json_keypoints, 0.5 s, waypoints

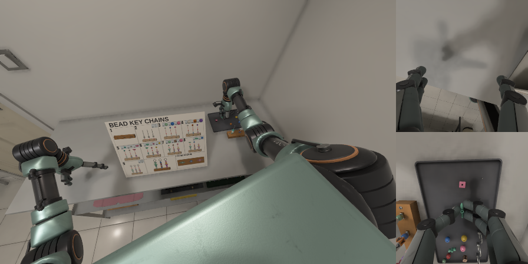R 571 -440 841, 0 1 -100, 97 -22 0, 3, tips 0 -10 145, 12 10 147, -12 9 147. L 522 340 876, 0 0 -100, 0 -100 0, 126, tips 0 75 145, 12 -74 147, -12 -74 147. Base. Camera 119 -32 1486, 52 -26 -81, -44 -90 0
{"right": {"points": [570.5, -441.1, 961.3, 559.6, -437.9, 841.3, 581.6, -443.0, 841.3], "thumb": [0.0, -10.2, 145.5], "index": [11.5, 9.7, 146.7], "middle": [-11.5, 9.3, 146.9]}, "left": {"points": [522.1, 339.8, 996.0, 521.9, 266.9, 875.9, 521.9, 413.0, 876.1], "thumb": [0.0, 75.1, 145.4], "index": [11.5, -74.1, 146.5], "middle": [-11.5, -74.1, 146.5]}, "base": [0.0, 0.0, 0.000]}

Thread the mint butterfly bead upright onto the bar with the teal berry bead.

{"right": {"points": [551.6, -441.0, 981.0, 541.4, -437.9, 861.0, 561.3, -442.6, 860.9], "thumb": [0.0, -4.9, 143.3], "index": [11.5, 6.9, 145.2], "middle": [-11.5, 6.1, 145.6]}, "left": {"points": [522.3, 339.6, 995.9, 522.1, 266.7, 875.8, 522.1, 412.8, 876.0]}, "base": [0.0, 0.1, 0.000]}
